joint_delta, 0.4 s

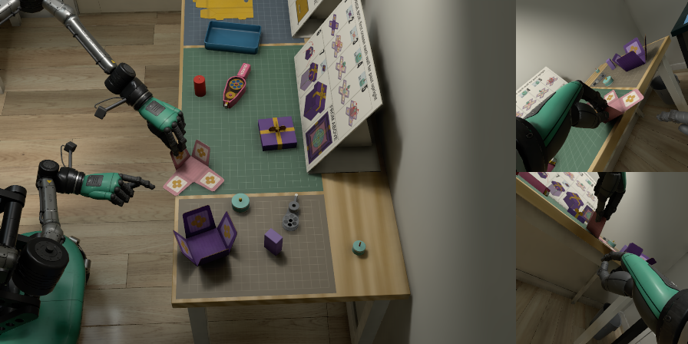R joints 71 9 -111 102 -13 -105 113, 462 59 737, 58 -7 -81, 80 -12 58, 0, tips 33 78 95, 29 110 121, 5 40 64, -10 38 59, -22 38 55. L joints 107 61 -115 110 40 -12 49, 583 124 852, 33 -27 -90, -69 59 -43, 0, tips 15 -42 124, 23 -53 125, 6 -54 125, -10 -43 56, -22 -42 51. Torso joints 183. Base. Camera 719 -888 2154, 4 58 -81, 100 -6 1

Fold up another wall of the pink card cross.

R499499500497500501500500t500500501i500500501m500500499r500500500l500500500 L711349187354481826596500t503483493i498509497m499509496r500500500l501501501 B500500500
